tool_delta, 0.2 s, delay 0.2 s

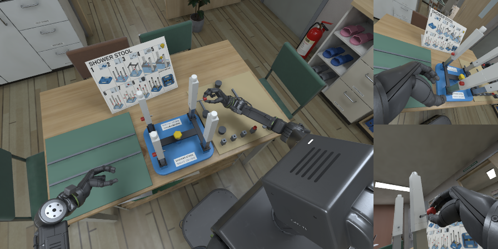R 107 749 541, -94 -1 -34, -21 -76 61, 10, tips 12 28 104, 20 52 105, 6 50 105, -9 36 47, -18 35 43. L -249 686 158, 86 44 26, 44 -39 -81, 36, tips 13 -15 104, 19 -63 106, 5 -64 105, -8 -34 55, -18 -33 50. Base. Camera 1683, 2 88 47, 100 -2 0

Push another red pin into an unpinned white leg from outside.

R500499532499499500490t501512496i499492498m500495498r500500500l501499501 L500500500500500500499t500501500i500500500r500500500l500500500 B500500500
